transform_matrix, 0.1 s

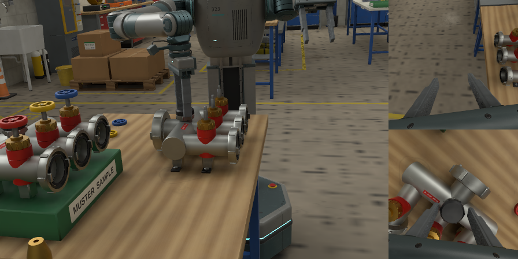R 739 -158 139, 0 0 -100, -94 -35 0, 70. L 584 278 312, 61 1 -79, 3 -100 0, 70. Base. Camera 1989 -25 513, -94 -8 -33, -6 100 -6
right matrix: 0.351 -0.936 0.000 0.739 -0.936 -0.351 0.000 -0.158 0.000 0.000 -1.000 0.139; gripper: 0.070
left matrix: 0.789 0.025 0.613 0.584 0.021 -1.000 0.014 0.278 0.613 0.002 -0.790 0.312; gripper: 0.070
base: 0.000 0.000 0.000

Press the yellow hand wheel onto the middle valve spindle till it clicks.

right matrix: 0.344 -0.939 0.000 0.739 -0.939 -0.344 0.000 -0.158 0.000 0.000 -1.000 0.140
left matrix: 0.790 0.025 0.613 0.584 0.021 -1.000 0.014 0.278 0.613 0.002 -0.790 0.312
base: 0.000 0.000 0.001
